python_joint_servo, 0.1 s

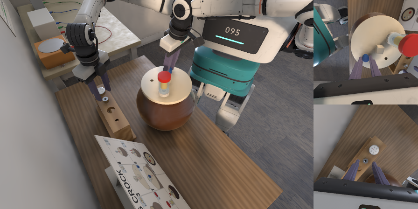R joints 121 58 -122 93 -74 85 116, 476 -362 914, 0 0 -100, -100 -7 0, 50. L joints 130 -11 -100 94 -49 62 -6, 265 -175 971, -3 -18 -98, 99 -17 1, 25. Torso joints 287. Base. Camera 749 75 1441, -51 -33 -80, -53 85 -1
right.servo_j([2.114, 1.011, -2.127, 1.626, -1.298, 1.479, 2.022])
right.gripper.move(0.050)
left.servo_j([2.275, -0.197, -1.752, 1.633, -0.852, 1.082, -0.098])
left.gripper.move(0.025)
torso.move(0.287)
base.move(0.000, 0.000, 0.000)

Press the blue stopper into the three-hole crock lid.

right.servo_j([2.112, 1.009, -2.127, 1.620, -1.296, 1.480, 2.017])
left.servo_j([2.260, -0.210, -1.770, 1.635, -0.862, 1.067, -0.097])
left.gripper.move(0.000)
torso.move(0.286)
